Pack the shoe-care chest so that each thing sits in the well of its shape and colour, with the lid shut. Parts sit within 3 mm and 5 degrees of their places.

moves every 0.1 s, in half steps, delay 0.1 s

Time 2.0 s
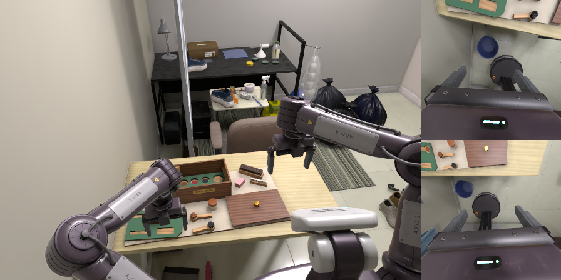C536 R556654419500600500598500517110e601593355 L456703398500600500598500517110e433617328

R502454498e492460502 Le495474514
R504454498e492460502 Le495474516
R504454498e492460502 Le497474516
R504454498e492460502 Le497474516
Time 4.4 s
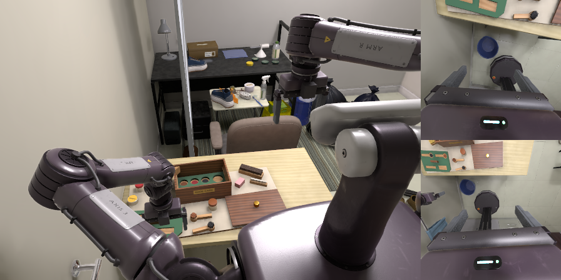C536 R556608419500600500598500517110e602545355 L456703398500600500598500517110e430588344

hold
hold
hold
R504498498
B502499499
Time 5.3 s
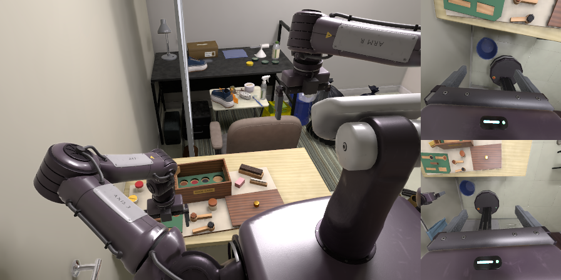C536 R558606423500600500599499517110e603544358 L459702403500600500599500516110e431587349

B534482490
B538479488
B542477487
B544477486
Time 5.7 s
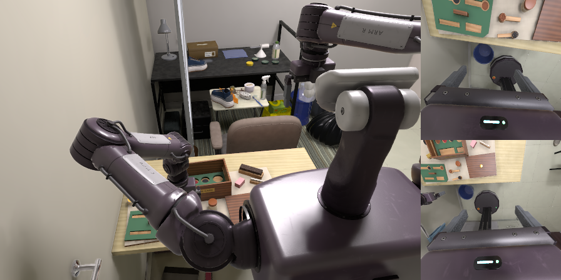C536 R569607441500600500599500513110e610544372 L469703424500600500599500513110e439587369

B544477486
B543477486
B542477487
B540479488
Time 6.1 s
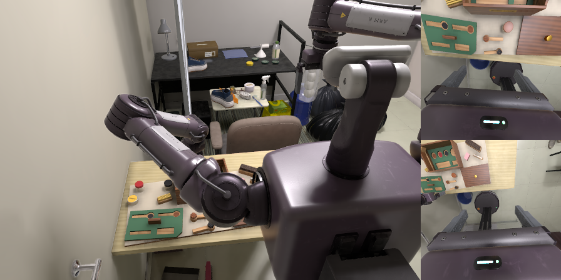C536 R582607461500600500600500509110e621544390 L481703449500600500600500509110e449587394

B537481489
B531484490
B525487492
B519490494
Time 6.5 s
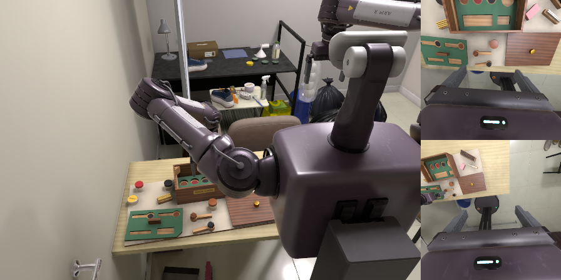C536 R593607477500600500600500505110e630544405 L492703468500600500600500505110e458587415

B512493496
B505497498
B504501498
B510504496
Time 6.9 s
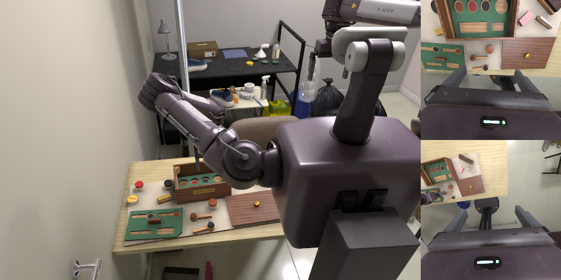C536 R597607481500600500600500504110e634544410 L495702473500600500600500504110e461587422

B519505493
B527507489
B533509486
B538510484
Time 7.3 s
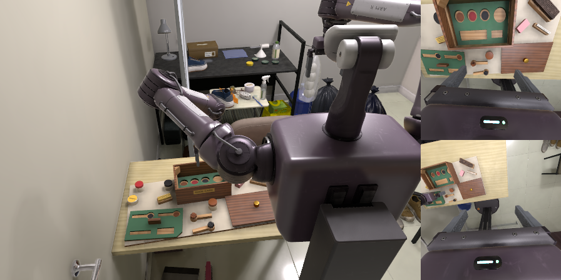C536 R596607488500600500600500502110e631544417 L495702483500600500600500502110e461587432

B542510483
B543511482
B543511482
B541511482
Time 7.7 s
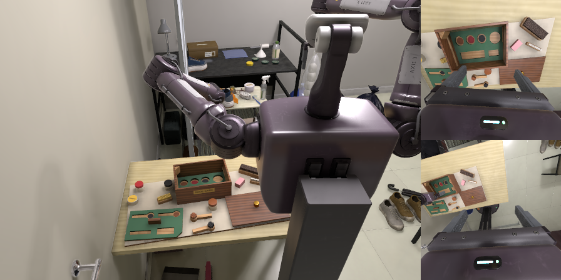C536 R598607506500600500600500496110e629544431 L496703506500600500600500496110e459587456

B538510484
B533509486
B528507488
B521505491
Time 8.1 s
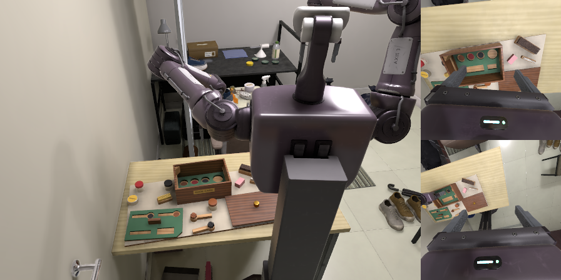C536 R600607521500600500600500492110e628544445 L498703526500600500600500492110e459587478

B514504494
hold
hold
hold
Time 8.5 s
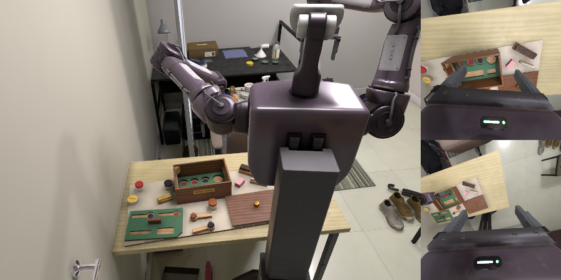C536 R601607525500600500599500490110e628544450 L500703532500600500599500490110e459587487

hold
hold
hold
L494500498
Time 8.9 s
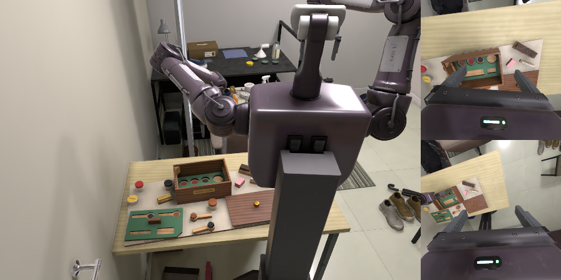C536 R601607524500600500600500490110e627544450 L499702531500600500600500490110e459587487

L480498491500498500460e479514489
R501496490 L453496482500496500460e452534470
L427496474500494500460e435546451
L410498473502494500460e431550436
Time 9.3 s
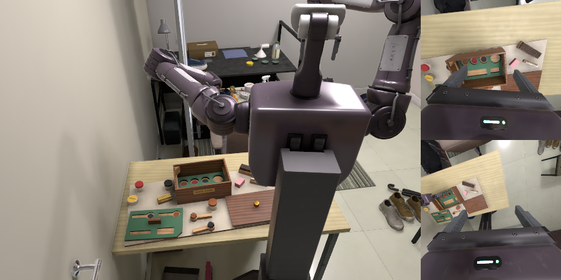C536 R601607525500600500599500490110e628544450 L492702530500600500600500492099e453591483

L404500473500492500500e438556433
L400500473500492500500e448556431
L403500475500492502500e458546432
L405506475500492502500e469542440
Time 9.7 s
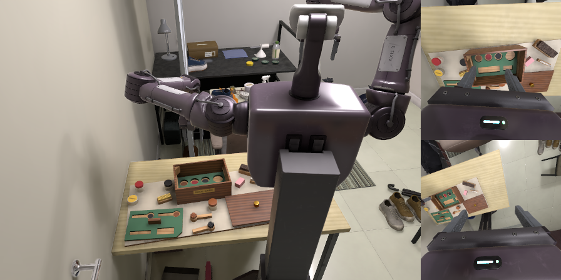C536 R600607525500600500600500490110e627544450 L470703524501600500600499498066e438603466

L406514473500494502500e477532447
L410532473500494502500e486524465
L417550476500494500500e491518478
L421562478500494500500e498516492
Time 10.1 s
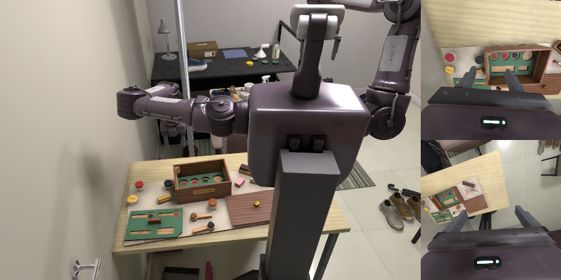C536 R601607524500600500600500490110e628544450 L449708519500600500600500503066e432611453

L425564480500494502500e500512500
L425564480500494502500e502510508
Re492500504 L425564480500494500500e503514512
L425564478502494500500
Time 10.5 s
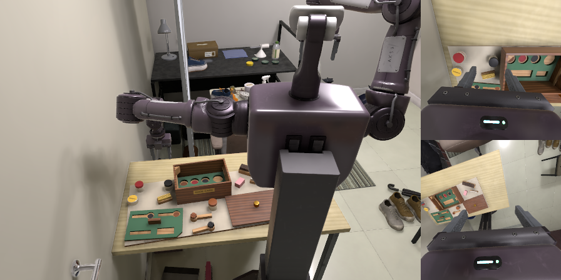C536 R601607525500600500600500490110e627544450 L431723515500600499600500508066e432614452

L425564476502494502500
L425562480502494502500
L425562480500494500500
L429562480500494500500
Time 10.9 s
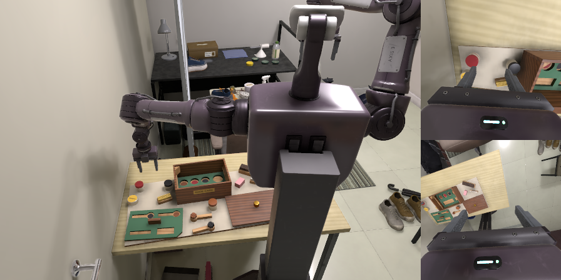C536 R601607524500600500600500490110e627544450 L414738511500600500599500512066e433618456

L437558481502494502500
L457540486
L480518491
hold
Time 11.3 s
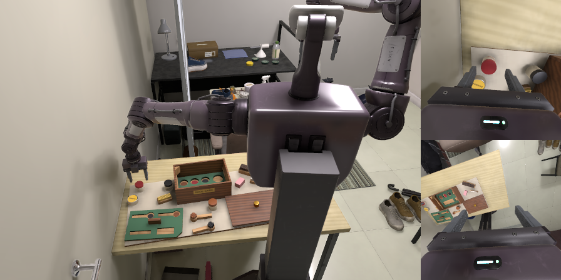C536 R601607525500600500600500490110e627544450 L401750508500600500599500515066e438626464

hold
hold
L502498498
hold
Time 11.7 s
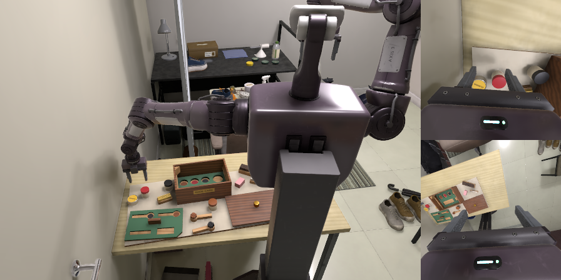C536 R601607525500600500600500490110e627544450 L401750507500600500599500515066e438627464

hold
L508496492500502500500
L513494485500508500500
L523494473500516500500e489492477
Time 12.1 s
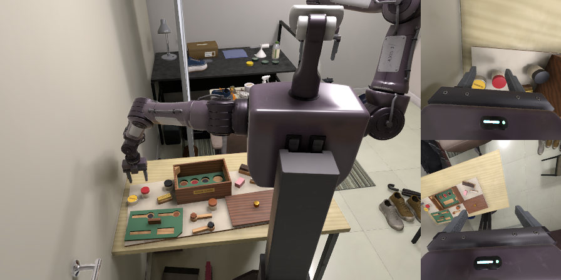C536 R601607525500600500600500490110e627544450 L402750507500600500599500514066e438626464

L532496460500524500500e484488463
L534498456500528500500
L532498462500524500500
L523498477500516500500
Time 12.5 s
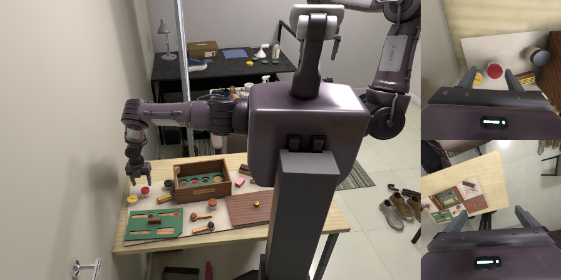C536 R601607524500600500600500490110e628544450 L408750499500600500600500496066e434623456

L511498487500508500500
hold
hold
hold
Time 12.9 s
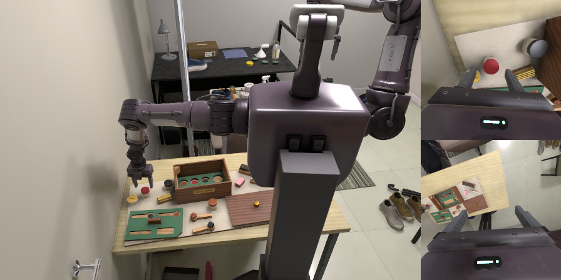C536 R601607525500600500600500490110e627544450 L410750497500600500600500490066e433621453

hold
hold
hold
L504496498
L504494496
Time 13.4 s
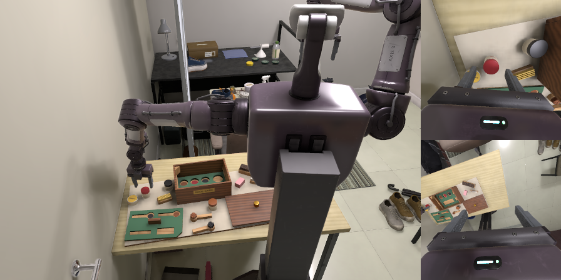C536 R601607525500600500600500490110e627544450 L410750497500600500600500490066e433621453

hold
hold
L502506498
L502518498500502500500
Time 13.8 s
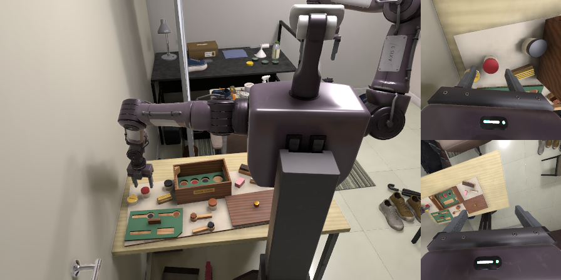C536 R601607525500600500600500490110e627544450 L410749496500600500600500490066e433621453

L502536498
L502546496500500500483
L504538498
L502522498
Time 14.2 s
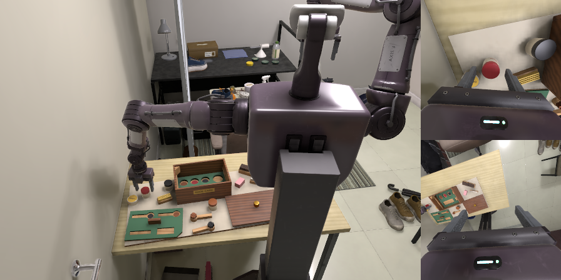C536 R601607525500600500600500490110e627544450 L410757496500600500599500490066e435626458

L502508498
hold
hold
L500496498500500500460
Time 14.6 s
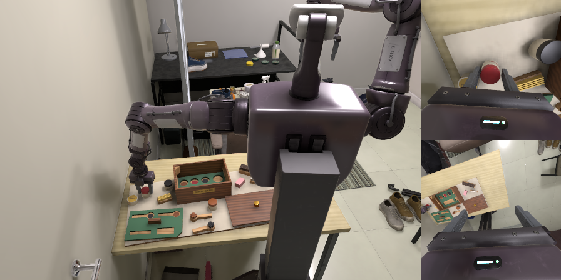C536 R601607525500600500600500490110e627544450 L411760496500600500599500490049e436628459

L500498498500500500460
L502498498500500500490
L502498498500500500490
L502498498500500500490
hold
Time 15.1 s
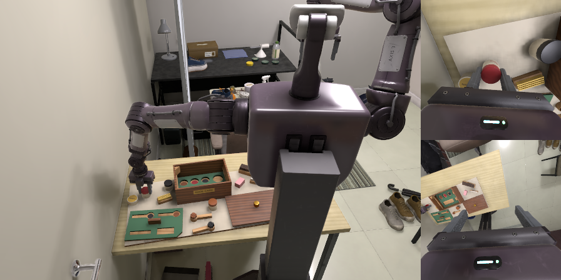C536 R601607525500600500600500490110e627544450 L410760496501600500599499490040e436628459

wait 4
L502488498
L502476498
L506450500
L514426499
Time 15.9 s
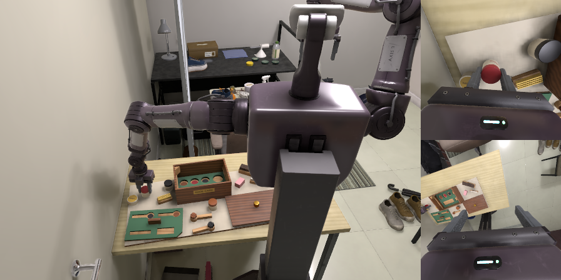C536 R601607525500600500600500490110e627544450 L410758496501600500599499490040e435627458

L534416506500496500500
L557418515500492500500
L573424520500490500500
L581434524500490500500
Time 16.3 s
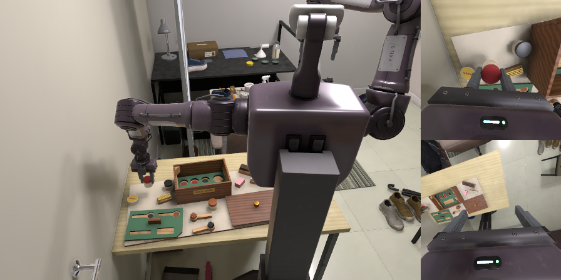C536 R601607524500600500600500490110e627544450 L417741498500600500600500493040e431617447

L590452527500490500500
L598470527498488500500
L602486529500486500500
L602498529500488500500
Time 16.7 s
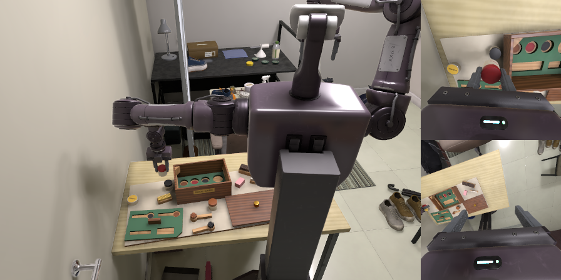C536 R601607525500600500600500490110e627544450 L437730504500600500600500501040e431616445

L602514527500488498500e515514563
L598530527500488498500
L585548526500490500500
L573566520500490500500
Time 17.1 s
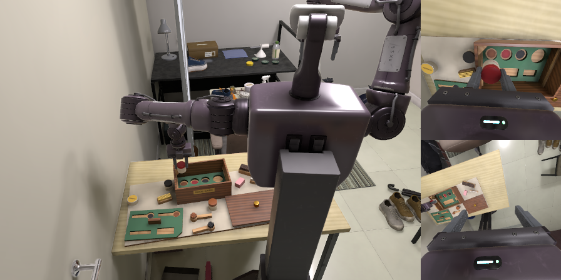C536 R601607525500600500600500490110e627544450 L459733511500600500599500511040e434619458

L549574511
L526570505502498500500
L510548499502498500500
L502524498
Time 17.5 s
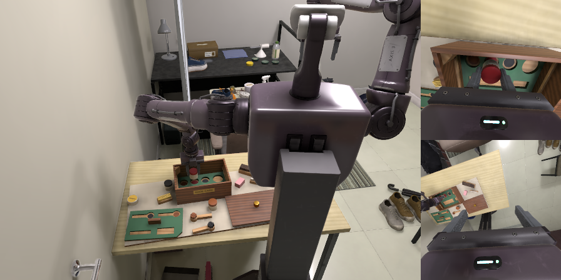C536 R601607525500600500600500490110e627544450 L470749515500600499599500515040e441627470

L500508498
hold
hold
hold
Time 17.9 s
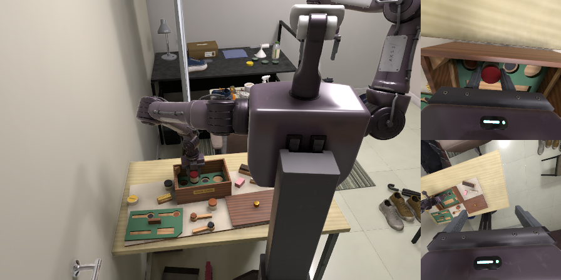C536 R601607524500600500600500490110e627544450 L470753515500600500599500516040e442629471

hold
hold
hold
L500502498
L500510498
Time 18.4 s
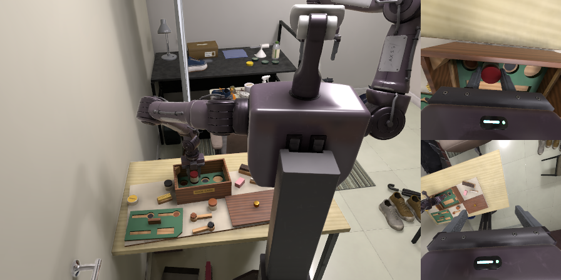C536 R601607525500600500600500490110e627544450 L470753515500600500599500516040e442629471

L502516498
L502518498e513508515
L502518498
L502512498
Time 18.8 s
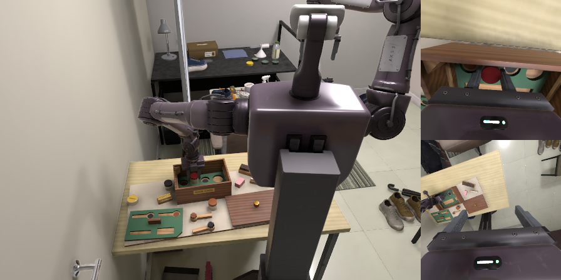C536 R601607525500600500600500490110e627544450 L470757515500600500599500516040e444630473

L502506496
hold
hold
hold
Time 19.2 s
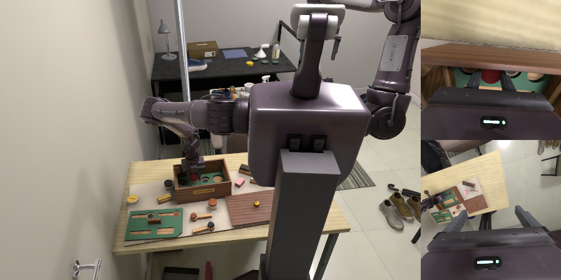C536 R601607524500600500600500490110e627544450 L470758515500600500599500516040e445631474

L502502498500500500513
hold
hold
hold
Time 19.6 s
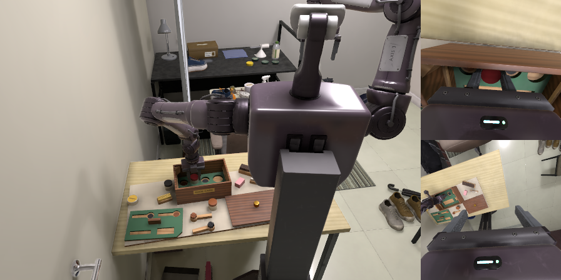C536 R601607525500600500600500490110e627544450 L470758515501600500599499516040e445631474

hold
hold
L502496496
L502488496
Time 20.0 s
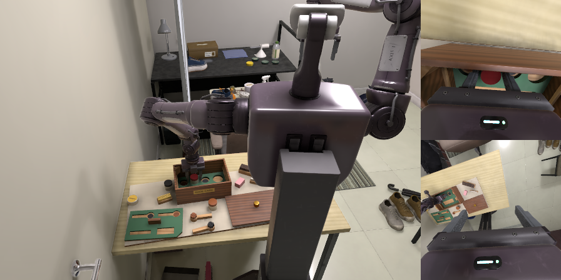C536 R601607525500600500600500490110e627544450 L470759515500600500599500516053e445631474

L502478498
L502456498
L506434498500502500500
L528422499500512500500
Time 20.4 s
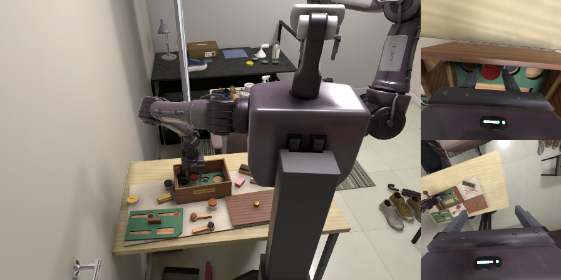C536 R601607525500600500600500490110e627544450 L470754515500600500599500516053e443629472

L552424495500520500500
L570438494500526502500
L582456494500532502500e518490533
L588476495500534500500
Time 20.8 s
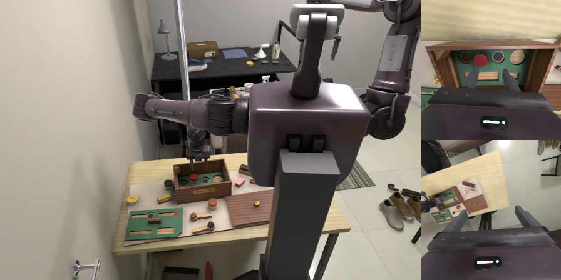C536 R601607524500600500600500490110e627544450 L480738514500600500600500503053e440623470

L586490495498534500500
L586498493498534500500
L588500493500534500500
L588500491500534500500e553512553
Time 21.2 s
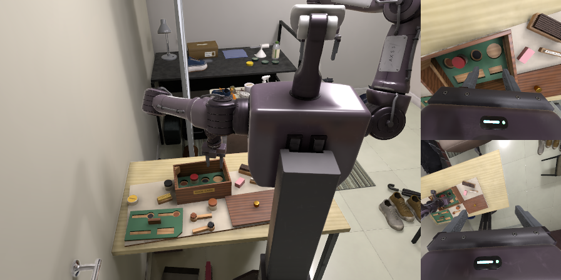C536 R601607525500600500600500490110e627544450 L499735514500600500597500476053e447624480

L588498491500534500500e557508553
L588500493500534500500e561508551
L584506494500532500500
L564524495500526500500
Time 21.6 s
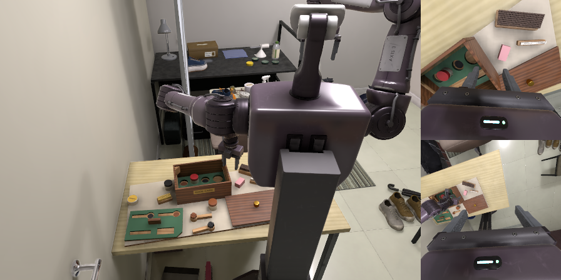C536 R601607525500600500599500490110e627544450 L519735512500600500587500451053e459627491

L542544496500516500500
L520558497500508500500
L504560498
L498544498
